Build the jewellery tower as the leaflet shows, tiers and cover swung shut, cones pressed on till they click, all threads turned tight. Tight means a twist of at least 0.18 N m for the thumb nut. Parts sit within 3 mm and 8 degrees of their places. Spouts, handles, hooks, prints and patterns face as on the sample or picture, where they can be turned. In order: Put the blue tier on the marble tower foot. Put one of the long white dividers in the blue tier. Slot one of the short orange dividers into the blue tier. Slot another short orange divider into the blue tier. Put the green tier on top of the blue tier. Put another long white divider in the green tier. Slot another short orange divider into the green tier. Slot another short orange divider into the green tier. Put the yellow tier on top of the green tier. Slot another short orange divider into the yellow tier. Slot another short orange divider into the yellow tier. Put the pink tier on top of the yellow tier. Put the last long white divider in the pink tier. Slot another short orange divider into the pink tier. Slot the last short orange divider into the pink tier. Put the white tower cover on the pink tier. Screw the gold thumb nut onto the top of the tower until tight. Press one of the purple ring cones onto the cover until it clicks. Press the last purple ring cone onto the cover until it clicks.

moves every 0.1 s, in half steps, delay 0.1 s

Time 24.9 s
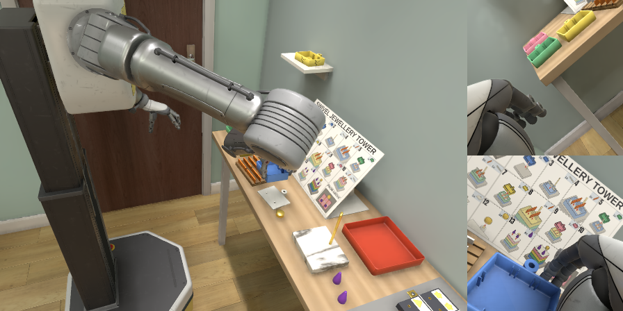C535 R545646439501600501596499529069t511507634i526592635m507592635r489547560e523556355 L436675547511599509405513473104t509510633i525388635m507387635r489387631e329612500

R501478390t502524498m499488498e434446414
R503478389t502524498e430444420
R508476389500502500500t502524498e426442428
R511476392t502524498e426444439
R515478391500502500500t502524498e429446451
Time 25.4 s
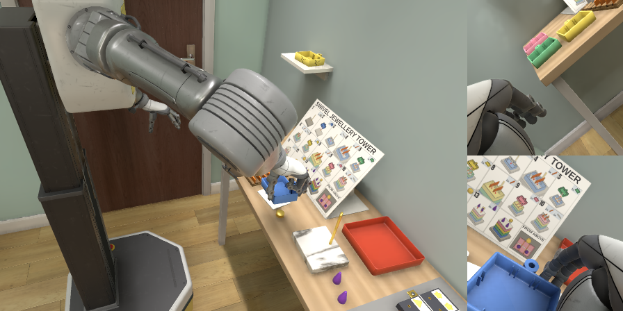C535 R546640409500600502596499528069t511507634i526592635m507592635r489547560e505542332 L436675547511599509405513473104t509510633i525388635m507387635r489387631e330611500

R522476394t502524498
R532474397500502500500t502524498
R536480417t502524498
R539484446500502500500t502524498
R530490473t502524498
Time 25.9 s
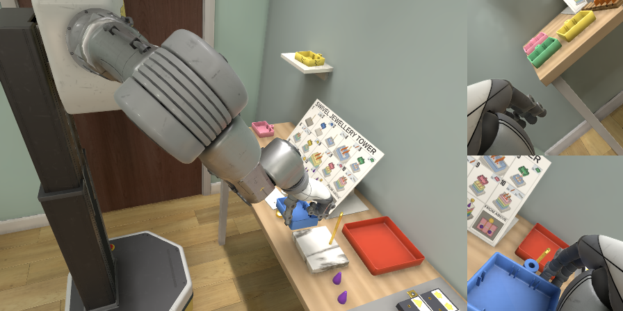C535 R554635383500600502596500527069t511507634i526592635m507592635r489547560e489529322 L435675547511599509405513473104t509510633i525388635m507387635r489387631e330612500

R518494491t502524498
R506496498t502524499
Rt502524499
Rt502524498
Rt502524498
